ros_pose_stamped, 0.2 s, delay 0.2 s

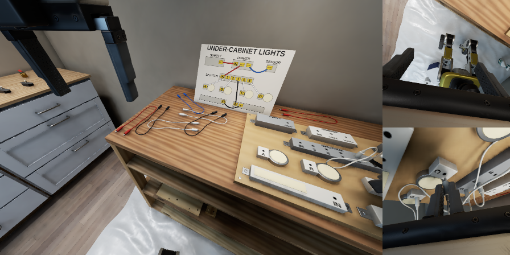R 363 -484 74, 32 -47 -82, 82 57 0, 11. L 285 188 314, 0 0 -100, 0 -100 0, 110. Base. Head 8 41. Camera 123 12 398, 75 11 -66, 15 -99 0
right_pose: {position: {x: 0.3633, y: -0.4843, z: 0.0739}, orientation: {x: 0.444, y: 0.844, z: -0.139, w: 0.266}}
right_gripper: {position: 0.0106}
left_pose: {position: {x: 0.2851, y: 0.1877, z: 0.3138}, orientation: {x: 1.000, y: 0.001, z: 0.001, w: 0.000}}
left_gripper: {position: 0.1100}
base: {forward: 0.0000, left: 0.0000, turn_left: 0.000}
head: {pan: 0.148, tilt: 0.717}

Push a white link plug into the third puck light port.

right_pose: {position: {x: 0.3625, y: -0.4827, z: 0.0683}, orientation: {x: 0.444, y: 0.843, z: -0.143, w: 0.268}}
right_gripper: {position: 0.0000}
base: {forward: -0.0001, left: 0.0000, turn_left: 0.000}
